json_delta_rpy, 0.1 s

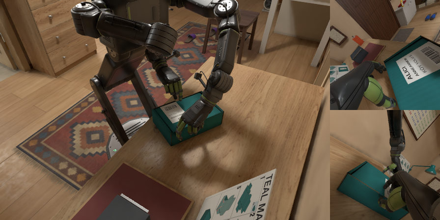R 340 -19 87, 45 -9 -89, 86 -21 46, 17, tips 15 24 124, 15 69 126, 7 43 74, -10 40 66, -22 39 59. L 503 -107 68, 0 -1 -100, 17 99 -1, 85, tips 15 3 124, 24 -97 126, 6 -97 125, -10 -40 66, -21 -39 60. Base. Camera 936 -593 752, -57 48 -67, 66 75 -3

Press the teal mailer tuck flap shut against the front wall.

{"right": {"position": {"x": 0.5, "y": 2.6, "z": -1.2}, "rotation": {"roll": 0.0, "pitch": 0.4, "yaw": 0.5}}, "left": {"position": {"x": 1.6, "y": 2.7, "z": 0.3}, "rotation": {"roll": -0.1, "pitch": 0.1, "yaw": 0.4}}, "base": {"forward": -1.1, "left": 0.0, "turn_left": -0.3}}
